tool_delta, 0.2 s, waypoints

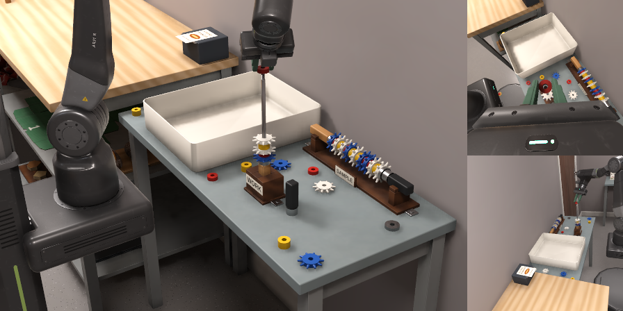R 44 637 1562, -7 76 65, 99 0 11, 26. Base. Camera 979, -2 49 87, 100 4 0

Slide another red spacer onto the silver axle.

R497500503500500500490 B500500500
